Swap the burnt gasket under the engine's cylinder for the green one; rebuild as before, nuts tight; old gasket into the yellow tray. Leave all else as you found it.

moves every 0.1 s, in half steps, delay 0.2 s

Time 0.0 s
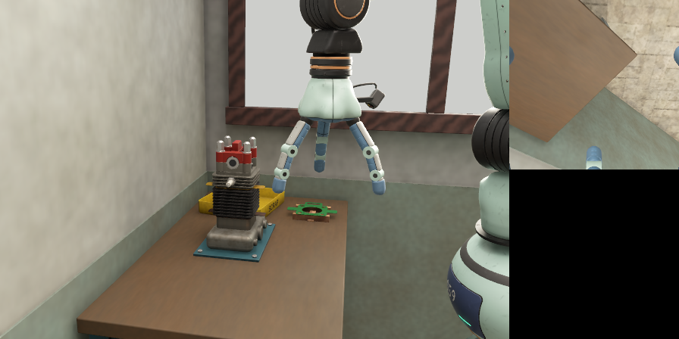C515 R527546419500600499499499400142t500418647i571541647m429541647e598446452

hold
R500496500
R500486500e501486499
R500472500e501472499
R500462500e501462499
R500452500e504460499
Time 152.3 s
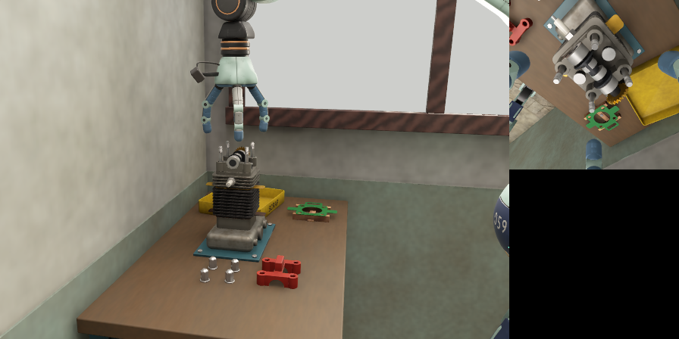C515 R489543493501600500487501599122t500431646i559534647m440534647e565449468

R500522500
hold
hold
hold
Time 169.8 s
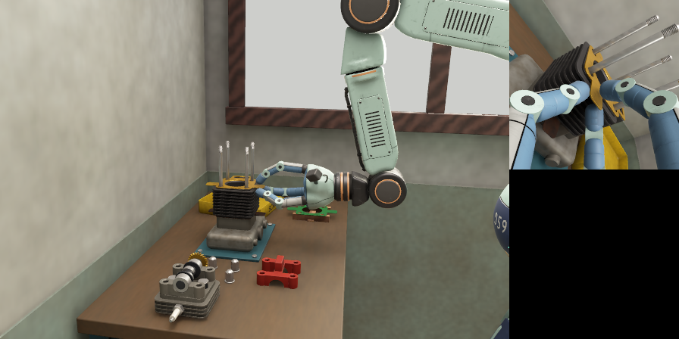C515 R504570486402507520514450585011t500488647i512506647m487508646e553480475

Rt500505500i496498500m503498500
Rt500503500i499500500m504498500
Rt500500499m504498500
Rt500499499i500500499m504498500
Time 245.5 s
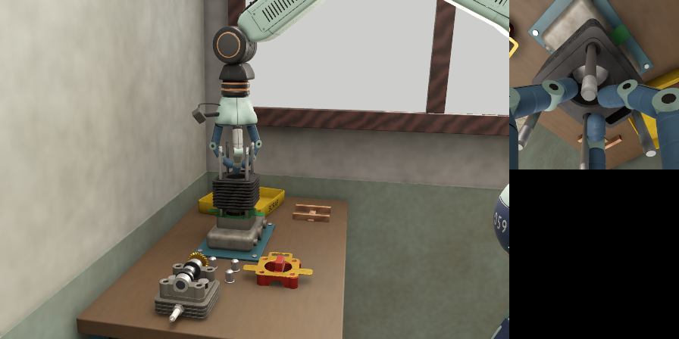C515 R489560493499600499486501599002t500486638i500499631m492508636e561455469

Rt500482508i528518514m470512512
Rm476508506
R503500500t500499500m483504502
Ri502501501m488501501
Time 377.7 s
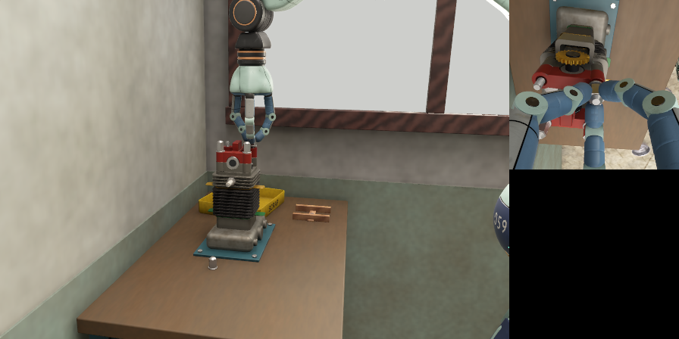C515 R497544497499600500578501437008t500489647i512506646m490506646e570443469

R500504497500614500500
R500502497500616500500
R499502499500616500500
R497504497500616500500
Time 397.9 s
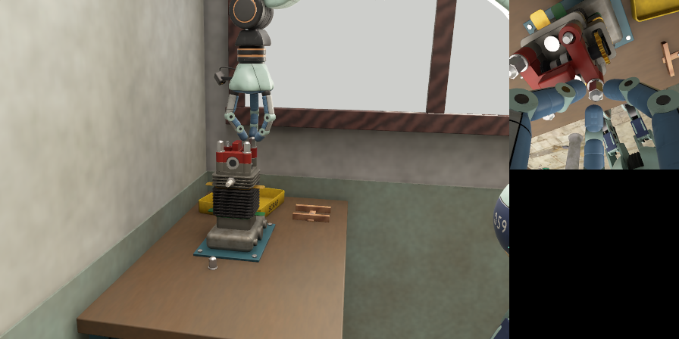C515 R497543497500600500581500558020t500482647i515510647m484509647e570443469

R500500500500386500500
R500500500500386500500
R500500500499386499500
R500500500499386499500
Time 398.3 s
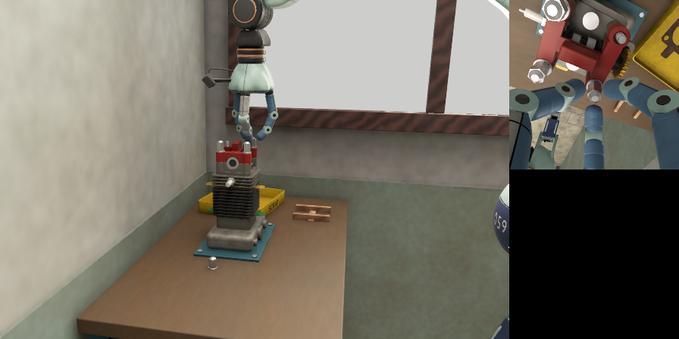C515 R497543497500600501509499600020t500482647i515510647m484509647e570443469

R500502500499388499500
R501504501499388499500
R500506500499388499500
R500510500499386499500i501499500
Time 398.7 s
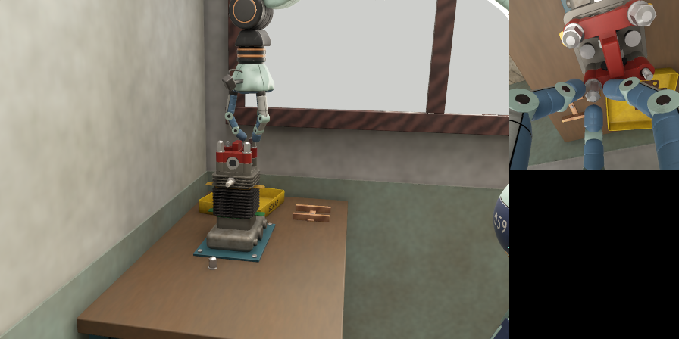C515 R497544497500600501431500572020t500482647i514510647m484509647e570443469

R500510500499414499500
R500508500500460500500i503500501
R500502500500490500500
Ri501500500
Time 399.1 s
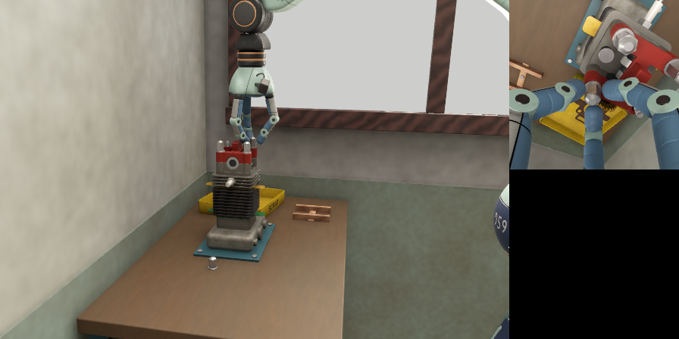C515 R497545497500600500402500519020t500482647i515509646m484509647e570443469

hold
Rt500506500i496497500m505497500
Ri496498500
Rt500506499i496498500m506497499
Rt500501499i495498500m506497499
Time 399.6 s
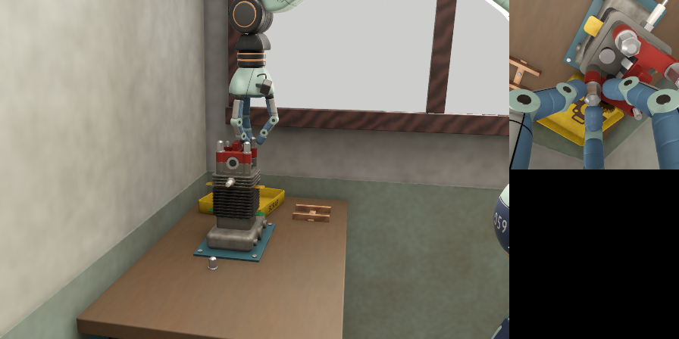C515 R497545497500600500402500518014t500486647i514507647m487507647e570443469

Ri496498500m501500499
Ri495497500
Rt500507497i495497497m508496496
Rt500515493i486492490m518490490
Rt500518491i482490487m522488486
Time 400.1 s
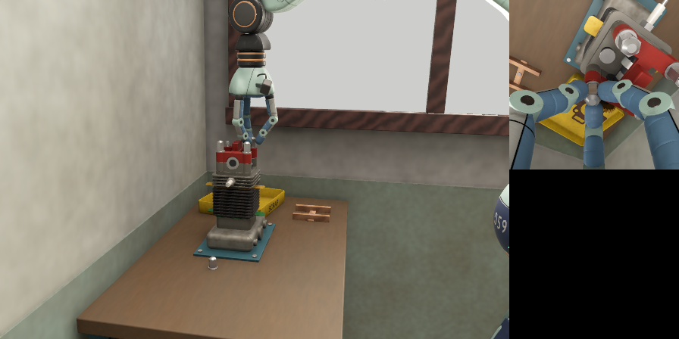C515 R497545497500600500402500519010t500486647i510506647m488507647e570443469

Rm520488487
R499498499500510500500t500516492
R499498499500528500500
R499498499501554501500
R500498500501584501500t500518490i481489486m522487485
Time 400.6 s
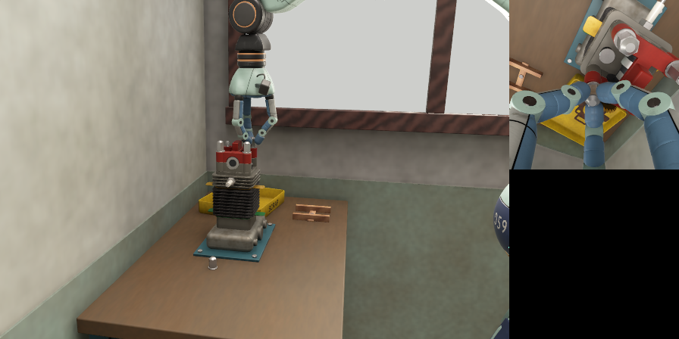C515 R497545497500600500404500528008t500487647i509505646m489506647e570444469

R500498500501602501500t500520489i478487484m524485483
R499498499501608501500t500519488i477487482m525485480
R499498499501608501500m524485482
R499498499501610501500i479488483m524485481
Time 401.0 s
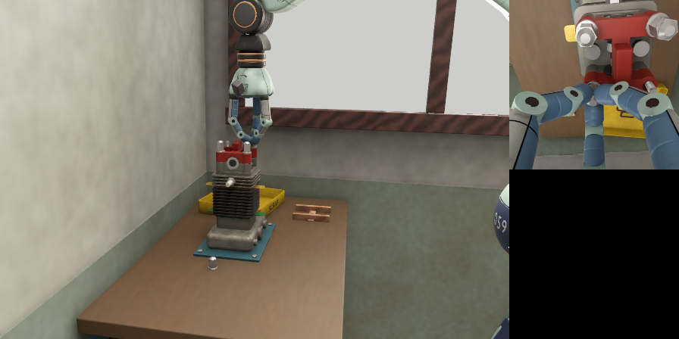C515 R497545497500600501447499585003t500490646i507504645m491505646e570443469

R499498499501610501500
R499498499500608503500i478487483
R499498499500584503500
R499500499500542500500
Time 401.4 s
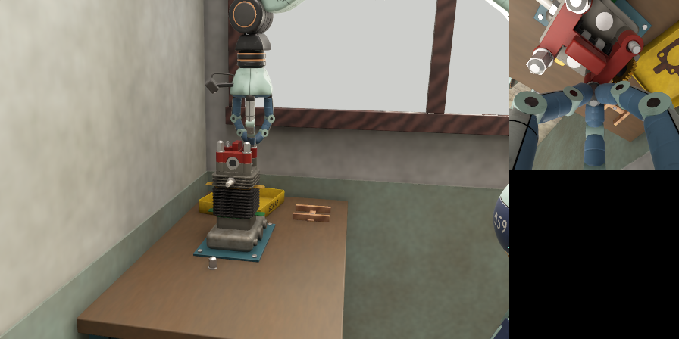C515 R497545497500600500526500596005t500490646i509505645m491507646e570443469

Ri475488482m523481481
hold
Ri473489481m522479480
R497500500500508500500
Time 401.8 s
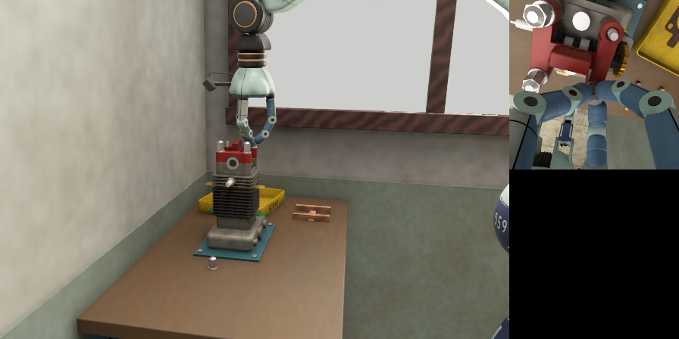C515 R498545497500600500544500590007t500489646i511504646m492508646e570443469

R497500500500520500500
R497500500501538501500
R499500499501560501500
R496500498500556500500i472490481m522478480
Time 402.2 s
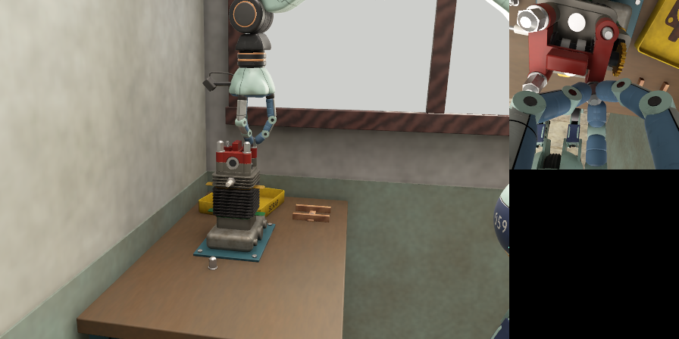C515 R498545497500600501558500582007t500489646i511504646m492508647e570443469

R497500500500528500500
hold
hold
R497500500500516500500i471492481m521476480
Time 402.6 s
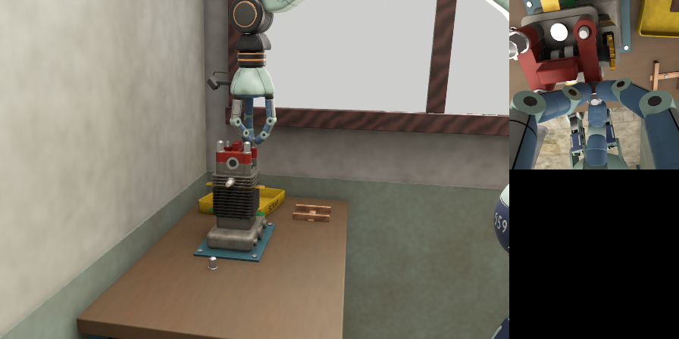C515 R498545497500600500576500564007t500489646i511504646m492508646e570443469

R497500500500534500500
R497500500501556501500
R499500499501574501500
R499500499501584501500i471493481m520475480
